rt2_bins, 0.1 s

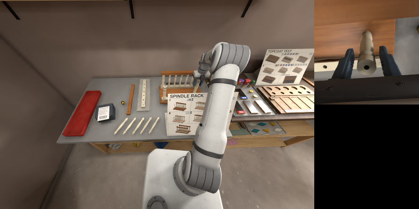R 684 -122 131, 0 0 -100, 11 -99 0, 42. Base. Camera -1 156 706, 62 5 -79, 8 -100 0

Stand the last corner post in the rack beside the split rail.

0 128 128 139 128 128 128 158 128 128 128
